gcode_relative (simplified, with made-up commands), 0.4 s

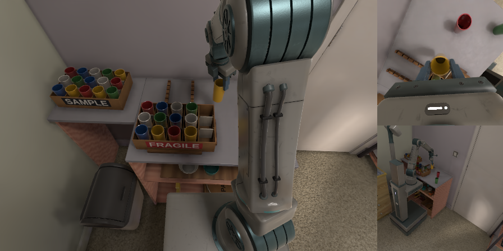R 556 24 189, 13 -17 -98, -81 -59 -1, 48. Base. Head 0 54. Camera -4 150 685, 58 0 -81, 0 -100 0

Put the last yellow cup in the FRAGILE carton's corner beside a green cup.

G91 G1 X-35.5 Y43.4 Z-10.7 A-0.3 B0.1 C-1.9 S42.1
